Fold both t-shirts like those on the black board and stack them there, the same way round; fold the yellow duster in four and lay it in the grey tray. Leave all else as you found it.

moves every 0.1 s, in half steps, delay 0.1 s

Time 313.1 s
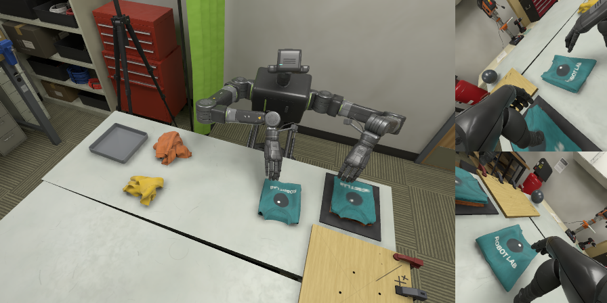C547 R561726439494599484511484402096t515490624i521604625m504605625r488605622l473600605e484686492 L632708424500600500563500578060t515491624i521416626m504415626r487416622l472413610e701694488

R478496501 L478496503 B497511498
R476498503 L478498505 B497512498
R476498501 L476498505 B497513498
R476496501500498500500 L474496505500498500500 B497514497
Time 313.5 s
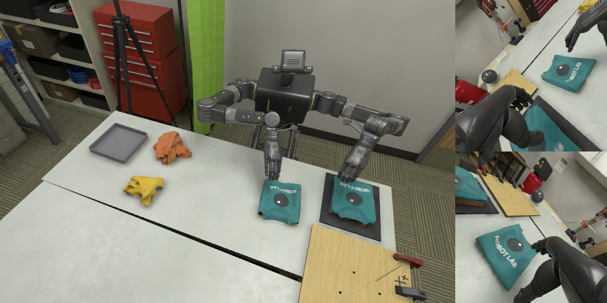C547 R561726439494599484510485402096t515490624i521604625m504605625r488605622l473600605e485687494 L632709424500600500563500577060t515491624i521416626m504415626r487416622l472413610e703694485

R474498501 L476498503 B496514497
R472498503 L474498505 B496515497
R470498503 L472496505 B496516498
R472498501 L472496503500498500500 B497516497
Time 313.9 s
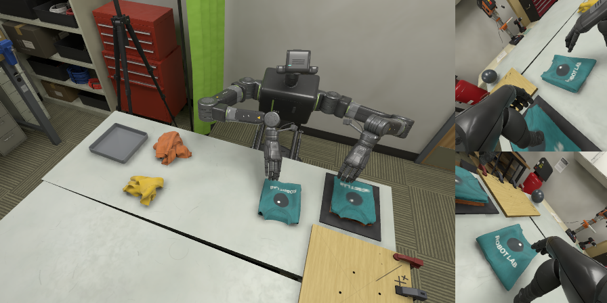C547 R561726439494599484510485402096t515490624i521604625m504605625r488605622l473600605e486688498 L632708424500600500563500577060t515491624i521416626m504415626r487416622l472413610e707693481

R470498501500498500500e477498519 L472498503 B496516497
R468498500 L468498504 B496516497
R468496502 L470498507 B496517497
R470496503 L470496507 B496517497
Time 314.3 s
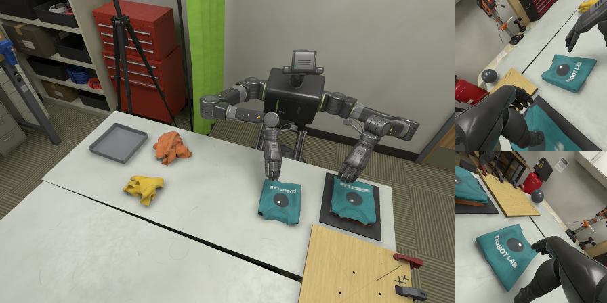C547 R561726439494599484510485402096t515490624i521604625m504605625r488605622l473600605e488688502 L632709424500600500563500577060t515491624i521416626m504415626r487416622l472413610e710693477

R468498500500498500500 L468498504500498500500 B496518497
R468498500 L468498504 B496518497
R466498502 L466496504 B496518496
R468498500 L468498504 B496518496
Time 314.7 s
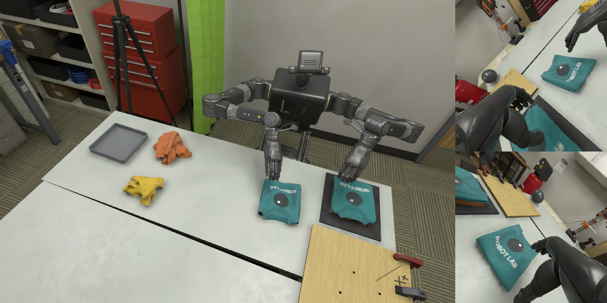C547 R561726439494599484510485402096t515490624i521604625m504605625r488605622l473600605e490689506 L632709424500600500563500577060t515491624i521416626m504415626r487416622l472413610e713692472

R468498502 L468498504500498500500 B496518497
R466498500500498500500 L468498504e481488485 B495518497
R468498502 L470498505500498500500 B495518497
R466498502 L468496506 B496518497
